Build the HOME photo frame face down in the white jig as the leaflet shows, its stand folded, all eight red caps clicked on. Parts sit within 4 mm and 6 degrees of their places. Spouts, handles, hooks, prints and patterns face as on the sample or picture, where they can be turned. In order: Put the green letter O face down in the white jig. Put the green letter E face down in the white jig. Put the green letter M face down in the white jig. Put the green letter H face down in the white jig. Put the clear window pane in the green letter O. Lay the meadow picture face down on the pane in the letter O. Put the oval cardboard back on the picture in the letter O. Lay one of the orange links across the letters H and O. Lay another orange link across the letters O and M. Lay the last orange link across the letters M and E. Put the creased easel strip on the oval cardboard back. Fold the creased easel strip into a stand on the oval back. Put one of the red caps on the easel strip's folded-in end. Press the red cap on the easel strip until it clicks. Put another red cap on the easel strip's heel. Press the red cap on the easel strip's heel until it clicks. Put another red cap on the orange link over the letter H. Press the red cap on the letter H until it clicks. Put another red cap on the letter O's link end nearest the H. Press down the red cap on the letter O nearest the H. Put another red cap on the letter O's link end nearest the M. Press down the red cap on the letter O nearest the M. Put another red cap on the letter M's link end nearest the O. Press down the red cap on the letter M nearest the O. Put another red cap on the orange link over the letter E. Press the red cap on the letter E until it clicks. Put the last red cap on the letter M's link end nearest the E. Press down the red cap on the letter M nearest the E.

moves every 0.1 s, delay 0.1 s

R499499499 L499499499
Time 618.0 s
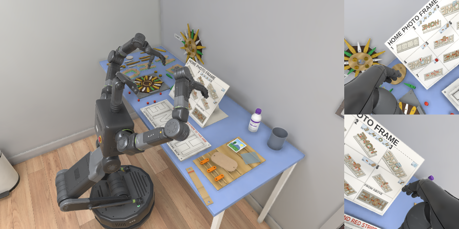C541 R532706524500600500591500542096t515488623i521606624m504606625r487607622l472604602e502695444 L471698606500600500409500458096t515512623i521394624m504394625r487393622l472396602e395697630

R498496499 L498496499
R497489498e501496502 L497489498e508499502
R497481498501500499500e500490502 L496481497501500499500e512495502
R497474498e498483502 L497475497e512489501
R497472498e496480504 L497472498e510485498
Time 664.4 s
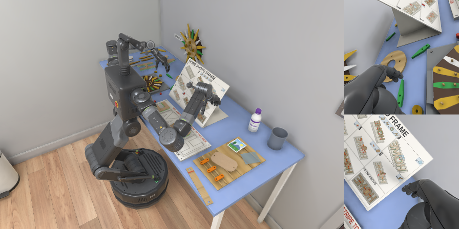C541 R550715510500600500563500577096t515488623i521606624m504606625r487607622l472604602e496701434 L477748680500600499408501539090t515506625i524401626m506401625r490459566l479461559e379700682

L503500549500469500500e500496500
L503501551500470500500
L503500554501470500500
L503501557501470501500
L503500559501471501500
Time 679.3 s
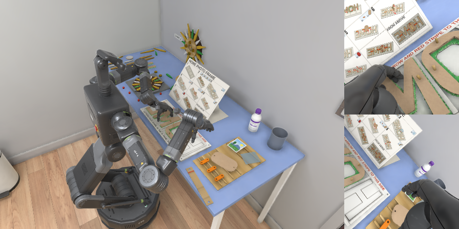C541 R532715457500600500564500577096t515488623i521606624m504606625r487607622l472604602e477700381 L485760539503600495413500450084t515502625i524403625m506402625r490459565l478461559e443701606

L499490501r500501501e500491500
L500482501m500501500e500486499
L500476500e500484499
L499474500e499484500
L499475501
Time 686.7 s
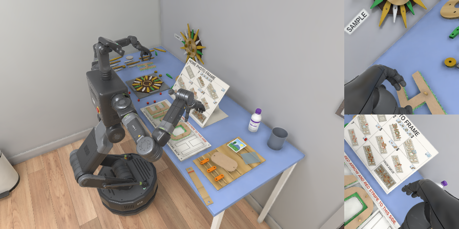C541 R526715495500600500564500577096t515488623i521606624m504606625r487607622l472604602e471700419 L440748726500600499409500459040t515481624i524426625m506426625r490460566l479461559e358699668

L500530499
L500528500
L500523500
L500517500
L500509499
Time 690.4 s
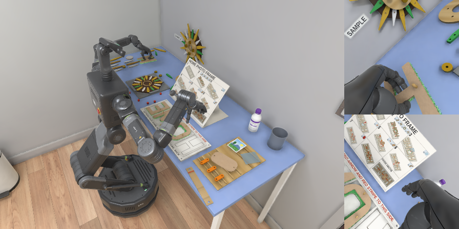C541 R528715491500600499564500577096t515488623i521606624m504606625r487607622l472604602e473700415 L442745721500600500409500459022t515471624i524434625m506434625r490457556l478458551e361698664

B501450500
B500444499
B500439499
B501435500
L500499499 B501432500
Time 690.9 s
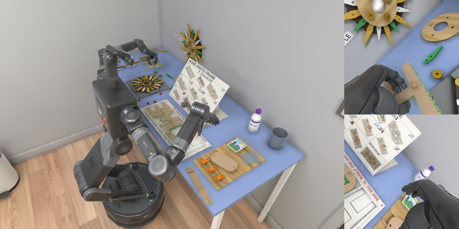C541 R543715466500600500564500577096t515488623i521606624m504606625r487607622l472604602e486700392 L457744697500600500409500460022t515471624i524434625m506434625r490457556l478458551e374698641

B500430500
B500430499
B501430500
B501434500
B500438500
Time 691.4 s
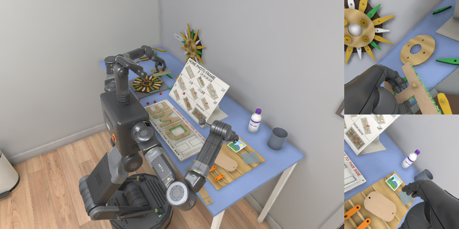C541 R561715435500600500564500577096t515488623i521606624m504606625r487607622l472604602e505700361 L476744666500600500409500460022t515471624i524434625m506434625r490457556l478458551e393698611

B500444499
B500450500
B501458500
B500467500
B500475499
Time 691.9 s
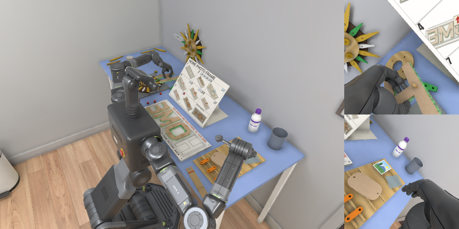C541 R575715411500600500564500577096t515488623i521606624m504606625r487607622l472604602e519700338 L489744643500600500409500460022t515471624i524434625m506434625r490457556l478458551e407698587

B500485500
hold
hold
hold
Lt500485496m500508497
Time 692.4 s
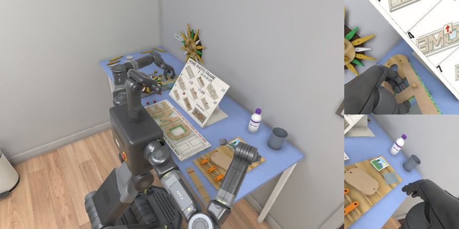C541 R577715408500600500564500577096t515488623i521606624m504606625r487607622l472604602e523700331 L492745639500600500409500460022t515471624i524434625m506434625r490457556l478458551e411698581

hold
hold
hold
hold
hold
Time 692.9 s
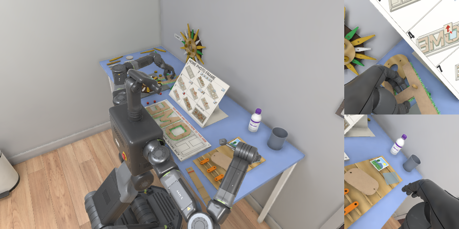C541 R577715408500600500564500577096t515488623i521606624m504606625r487607622l472604602e522700331 L492744639500600500408500460022t514471624i524435625m506434625r490457556l478458551e411698581

L490499495500505500500
L479499489500510500500
L467498484500515500500
L461498481500518500500
L455498477499522500500
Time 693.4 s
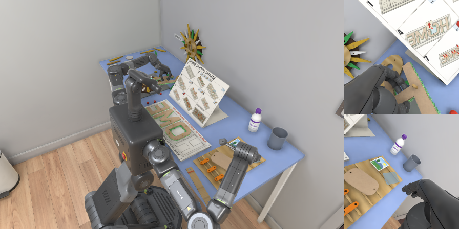C541 R577715408500600500564500577096t515488623i521606624m504606625r487607622l472604602e522700331 L483744634500600500403500474022t514471624i524435625m506434625r490457556l478458551e404699579

L453498473499525501500
L460498464499528501500
L472499456499529501500
L491499448499529500500
L508499445499528500500
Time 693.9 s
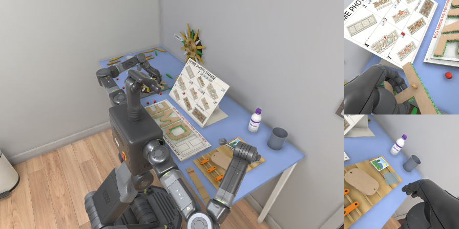C541 R577715408500600500564500577096t515488623i521606624m504606625r487607622l472604602e522700331 L464744617499600500402499518022t514471624i524435625m506434625r490457556l478458551e388700572

L520499444499527500500
L525500446499525501500t502485496
L527500445499526501500
L526500446499527500500
L526500446499528500500
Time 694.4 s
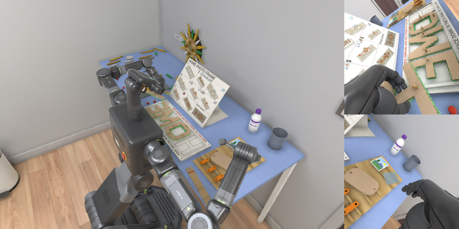C541 R577715408500600500564500577096t515488623i521606624m504606625r487607622l472604602e522700331 L473744590499600500420499560022t515471624i524435625m506435625r490457556l478458551e388700572

L525500447499528500500
Re500501500 L525500447499529500500e531496513
L525500447499530500500e536493515
L526500447500531499500e542495513
L525500448500530500500e547496512
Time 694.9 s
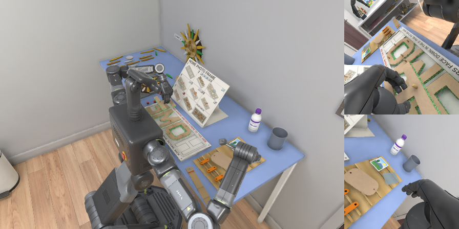C541 R577715408500600500564500577096t515488623i521606624m504606625r487607622l472604602e523701332 L486744563499600500460499592022t515471624i524435625m506435625r490457556l478458551e402699578

L524499448499530500500e551496510
L524500448499530500500e557495507
L524501448499530500500e561496503
L525499447500530499500
L524500448500529500500
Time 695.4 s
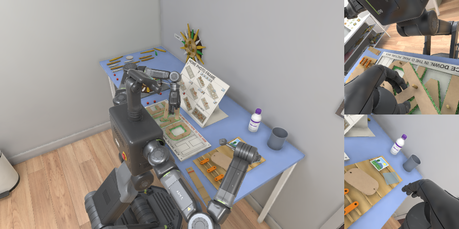C541 R577715408500600500564500577096t515488623i521606624m504606625r487607622l472604602e523701332 L498744536499600500512500599022t515471624i524435625m506435625r490457556l478458551e429697583

L524500447499528500500
L524499447499528500500e569497480
L524500447499527499500e568496473
L524499448500526499500e567497466
Re499497499 L523500448499525500500e563500461
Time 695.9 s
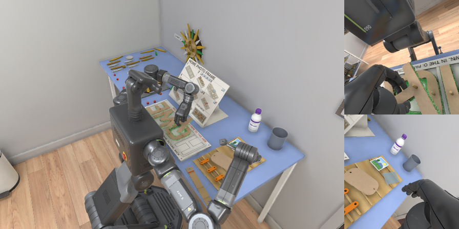C541 R578715407500600500564500577096t515488623i521606624m504606625r487607622l472604602e523701332 L511744509500600500558500582022t515471624i524435625m506435625r490457556l478458551e464695574

L522501450500523500500e557500457
L521501453500521499500t503484496e550501455
L518505459500517499500e540504459
L514508466499514499500e531506464
L508515480499508500500e519508476
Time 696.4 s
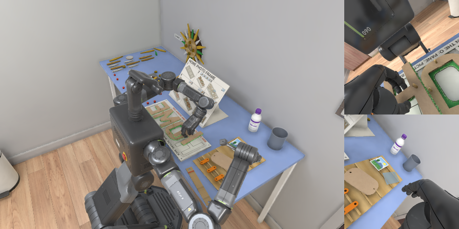C541 R578716407500600500564500577096t515488623i521606624m504606625r487607622l472604602e523700332 L521746485500600501583500556022t516471624i524435625m506435625r490457556l478458551e491696554

L504517491500504500500
L500513499
hold
L499500501
hold
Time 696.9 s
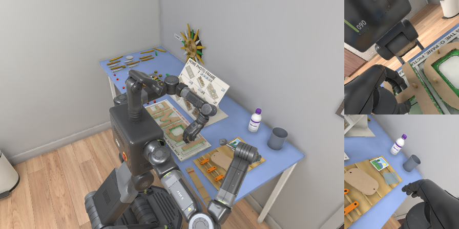C541 R578715408500600500564500577096t515488623i521606624m504606625r487607622l472604602e523700332 L523752481500600500586500551022t516471624i524435625m506435625r490457556l478458551e496699547

hold
Lt501484495
hold
L498499501
hold
L498499501
hold
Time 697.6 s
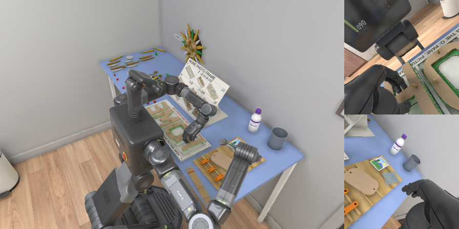C541 R578715407500600500564500577096t515488623i521606624m504606625r487607622l472604602e522700332 L523752481500600500586500551021t516471624i524435625m506435625r490457556l478458551e496699547

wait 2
L500510501499501499500
L500521501
L499521501499501499500
L499512501
L499506501
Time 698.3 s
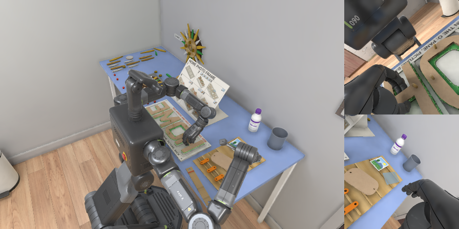C541 R578715407500600500564500577096t515488623i521606624m504606625r487607622l472604602e522700332 L523758482500600499587500550021t516471624i524435625m506435625r490457556l478458551e496703548

L499503501t500485495
hold
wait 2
Lt500492498i499504499m500504498
Lt500500501i500501500m500501500
Lt500501500i500499500m500499500
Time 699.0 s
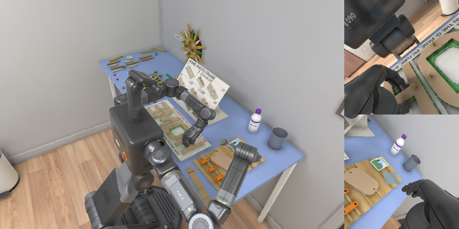C541 R578715407500600500564500577096t515488623i521606624m504606625r487607622l472604602e522700332 L523760482501600499587500550022t515472624i524434625m506435625r490457556l478458551e495704548

Lt500501500i500498500m500498500
Lt500501499i500498500m500498500
Lt500502500i500497500m500497500
Lt500503500m500497500
Lt500503500i500498500r500501502l500500502
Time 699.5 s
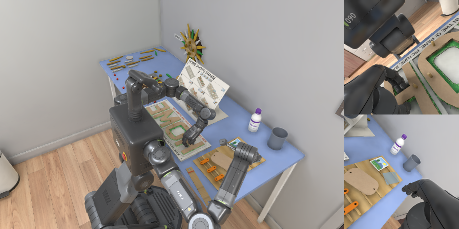C541 R578715407500600500564500577096t515488623i521606624m504606625r487607622l472604602e522700332 L523760482501600499587500550028t515474624i524431625m506432625r490457556l478458551e495704548

Lr500502506l501502505
Li500499500m500499500r500502504l500501503
Lt500501500r500503504l501502505
Lr500502504
L500496500
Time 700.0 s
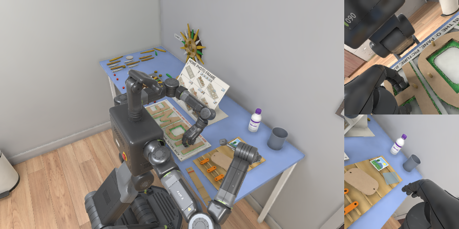C541 R578715407500600500564500577096t515488623i521606624m504606625r487607622l472604602e522700332 L523760482501600499587500550033t515477624i524429625m506429625r490459561l478460556e495704548

L500490500l500500502
L499482501r500500502e501487499
L498476501r500499501
L499473501r500499501
L499475500
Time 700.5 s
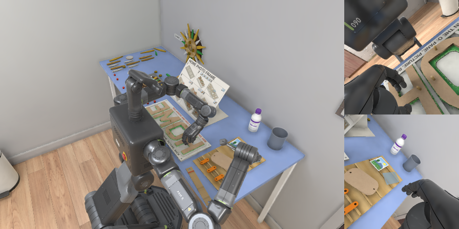C541 R578715408500600500564500577096t515488623i521606624m504606625r487607622l472604602e522700332 L523754482501600499587500550034t515478624i524429625m506429625r491461565l479461559e495700548

L499482501
L499491501
hold
hold
hold
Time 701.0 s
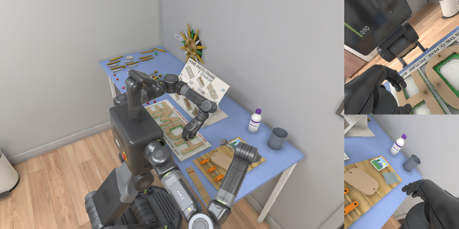C541 R578715407500600500564500577096t515488623i521606624m504606625r487607622l472604602e522700331 L523747482501600499587500550034t515478624i524429625m506429625r491460566l479461559e495697548

Rm500499500
Ri498500500m500485500r500492501l500499501
Ri496500500m500453485r500462496l502480507
Ri495500500m501446465r502438471l505448498
Rm502460454r502448450l507438471
Ri498500500m502484466r503476452l505461452
Rl502488463
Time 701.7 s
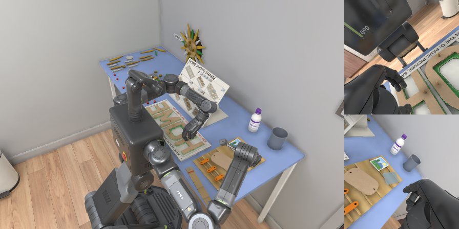C541 R578715407500600500564500577074t515488623i516604624m505548591r489544593l477550598e522700331 L523747482501600499587500550034t515478624i524429625m506429625r491460566l479461559e495697548

Rm501499494l500501484
Rm500499498r500500498
R502502505500498500500t500505501i500496501l500501498
R508507512500495500500
R514513520500492500500t500505501i500496501
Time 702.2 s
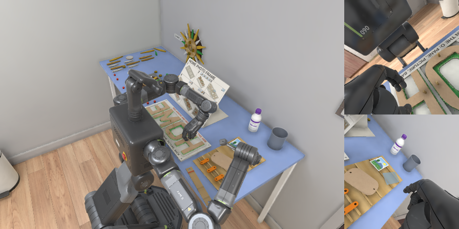C541 R578716408500600500563500577070t515489623i515604624m506543574r490540567l478539561e523700332 L523747482501600499587500550034t515478624i524429625m506429625r491460566l479461559e495697548

R519517527500489500500t500504501i500495501r500500499
R523520533500486500500t500508502i500490502m500500498r500500498l501500498
R527524537500484500500t500503501i500497501m500501500r500500499l501500499
R528526539500483499500t500505501i500496501m500500499r500500499l500500499
R529526540501483499500t500508501i500493501m500500497r500500497l500500497
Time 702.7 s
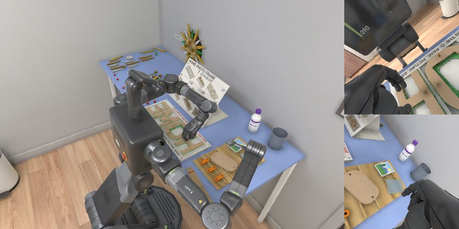C541 R588725421499600499546501589056t515498626i515594627m506544573r490540565l479540559e535698340 L523747482501600499587500550034t515478624i524429625m506429625r491460566l479461559e495697548

R529526540501483499500t500511501i500489501 L499499500
R529526540500483500500m500500497r500500497
R528526539500483500500t500490498i500510498m500500504r500500502l500499503e533505544
R527524538500484499500m500500504r500501503l500499503e529505545
R524520533501485499500r500501503l500500502
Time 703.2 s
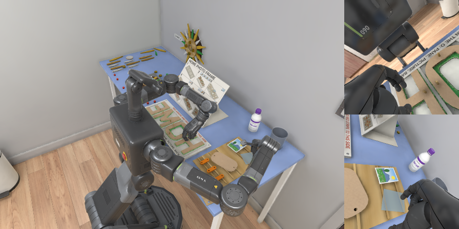C541 R604739441499600499517501598045t515506626i515588627m506543571r490540562l479539557e553700359 L523747482501600499587500550034t515478624i524429625m506429625r491460566l479461559e495697548

R520518529501487499500r500500502l500500501
R517516524500489499500
R514512520500492499500
R509507514500494499500
R503503507
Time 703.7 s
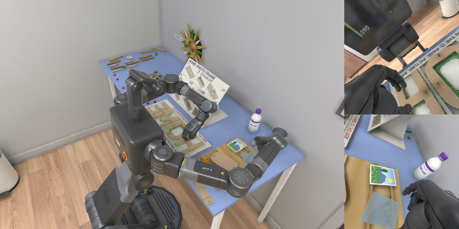C541 R614749455499600500496500600060t515495625i515597625m506544574r490540566l478539560e562704379 L523747482501600499587500550034t515478624i524429625m506429625r491460566l479461559e495697548

hold
hold
hold
hold
hold
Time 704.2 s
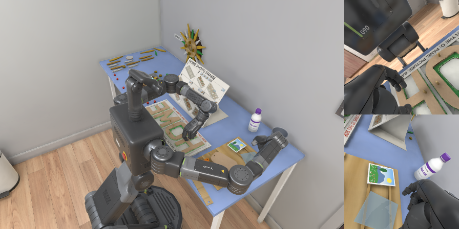C541 R616750457500600500494500600060t515495625i515597625m506544574r490540566l478539560e563704381 L523747482501600499587500550034t515478624i524429625m506429625r491460566l479461559e495697548

R498498501
hold
R498497500
hold
hold
R498509500
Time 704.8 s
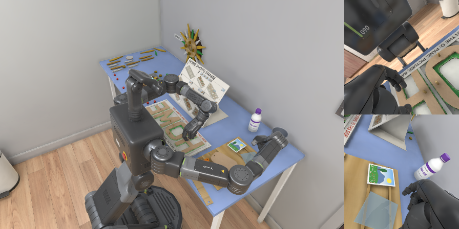C541 R615749457500600500494500600060t515495625i515597625m506544574r490540566l478539560e563704381 L523747482501600499587500550034t515478624i524429625m506429625r491460566l479461559e495697548

R498519500
R498525499
R499522500500501500500
R498519500e500506500
R498513501e500502500
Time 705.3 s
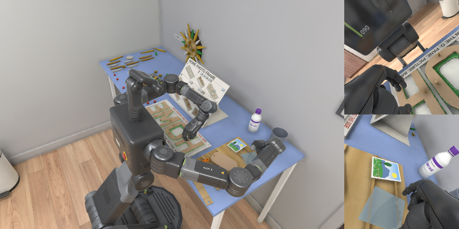C541 R615759457500600500494500600060t515495625i515597625m506544574r490540566l478539560e563708381 L523747482501600499587500550034t515478624i524429625m506429625r491460566l479461559e495697548

R498506500
hold
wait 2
Rt500502500i500497500
Rt500508500i500492500
R499498501t500507500i500495500
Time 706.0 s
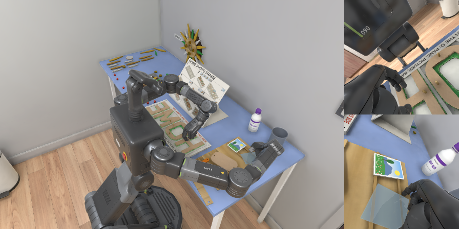C541 R615762457500600500494500600058t515497625i515595626m506544574r490540566l478539560e563709381 L523747482501600499587500550034t515478624i524429625m506429625r491460566l479461559e495697548

Ri500495501m500500499r500500499l501501499
Rt500509500i500490500m500500497r500500497l501501498
Rt500512500i500487500l501500497
Rm500500497r500500497l501500497
Rt500513500i500489500m500500497r500500497
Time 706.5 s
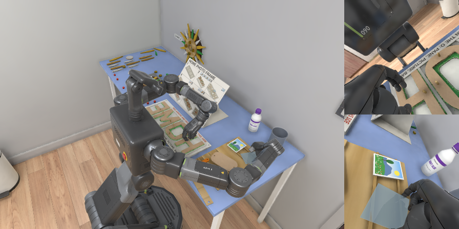C541 R615762457500600500494500600048t515503624i515589626m506544572r490540564l479539558e563709381 L523747482501600499587500550034t515478624i524429625m506429625r491460566l479461559e495697548

R499497500m500500497r500500497l500500498 L498498501
R499490500m500500497r500500497l500500498 L497497505500497500500
R499481500m500500497r500500497l500500498 L496495511500494500500e492494510
R497471501 L494493517500490500500
R493466504501499500500m500500497r499501498l500501498 L493491521500487500500
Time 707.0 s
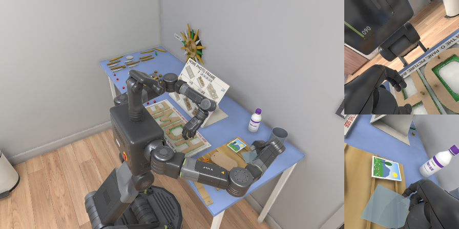C541 R615758457500600500494500600047t515504624i515588626m506544566r491540559l479539554e563707381 L523746484501600499584500554034t515478624i524429625m506429625r491460566l479461559e494697550

R481467510500498500500 L492490524500484500500
R469471517500497500500 L492488527500482500500
R457481523500496500500i501488500m500501498r500501499l500501499 L491488529500481500500
R451490525500495500500 L491488529500480500500e467493527
R448497527500495500500e500496498 L491488528500479500500e465493525
